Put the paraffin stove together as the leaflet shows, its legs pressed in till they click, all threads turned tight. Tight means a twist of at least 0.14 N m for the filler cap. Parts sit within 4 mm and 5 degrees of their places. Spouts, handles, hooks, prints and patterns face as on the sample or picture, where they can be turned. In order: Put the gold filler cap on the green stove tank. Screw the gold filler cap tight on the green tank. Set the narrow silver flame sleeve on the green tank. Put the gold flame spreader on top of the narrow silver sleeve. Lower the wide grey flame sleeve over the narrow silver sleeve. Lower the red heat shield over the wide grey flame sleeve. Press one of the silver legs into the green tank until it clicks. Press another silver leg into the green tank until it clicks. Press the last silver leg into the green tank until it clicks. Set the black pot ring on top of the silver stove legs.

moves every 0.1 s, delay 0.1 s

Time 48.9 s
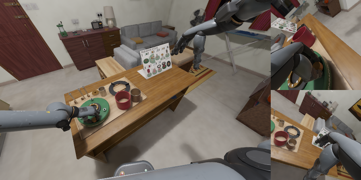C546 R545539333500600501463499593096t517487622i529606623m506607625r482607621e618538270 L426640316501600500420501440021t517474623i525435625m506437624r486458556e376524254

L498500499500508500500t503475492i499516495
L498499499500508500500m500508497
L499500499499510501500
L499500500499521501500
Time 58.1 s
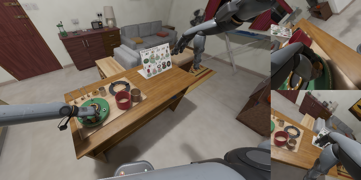C546 R545539333500600501463499593096t517487622i529606623m506607625r482607621e618538270 L426641316500600500413500452020t517473623i525436625m506437625r486457556e374529252

L500500500500538499500e503513517
L499500500500545499500
L499500500500551500500
L499500500500547501500e513512530
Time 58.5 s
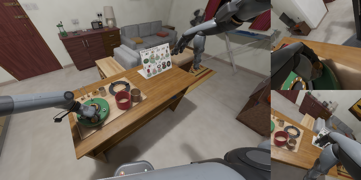C546 R545539333500600501463499593096t517487622i529606623m506607625r482607621e618538270 L425641316500600500400500505020t517473623i525436625m506437625r486457556e375536259

L499500500500539501500
L499499500500523500500
hold
hold
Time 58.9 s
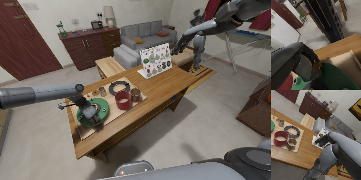C546 R545539333500600501463499593096t517487622i529606623m506607625r482607621e618538270 L425641316500600500418500558020t517473623i525436625m506437625r486457556e379540269

hold
Lt502480494i499511497m500509496
L500498500t501493499i500504499m500503499
Lt500501500i500499500m500499500
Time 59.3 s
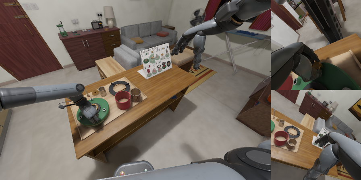C546 R545539333500600501463499593096t517487622i529606623m506607625r482607621e618538270 L425641316500600500419500558021t517473623i525435625m506436625r486457556e380540269

L500498500500498500500t500501500i500499500m500499500
L500498500500488500500t500502500i500498500m500498500e497494494
L500499499500476500500t500502500i500498500
L500500499500462500500t500505499i501495499m500494499r500501502
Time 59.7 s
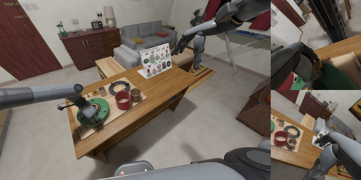C546 R545539333500600501463499593096t517487622i529606623m506607625r482607621e618538270 L425641316500600500412500547026t517475624i525433625m506434625r486457556e379539268

L500501499500451500500t500506499i501492499m500492499r500501505e487488468
L500500499500450500500t500504500i501494500m500493500r500501505
L501499500500454500500i500497500r500501505
L501499500500463500500r500501505e497484482
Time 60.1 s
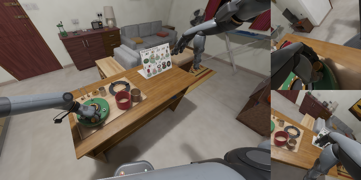C546 R545539333500600501463499593096t517487622i529606623m506607625r482607621e618538270 L425640316499600499402499479038t516481623i526425625m506426624r487459561e374534256

L502499500501478499500i500501500r500501505
L501500500501488500500
L500501500500490500500
L500500500500491500500
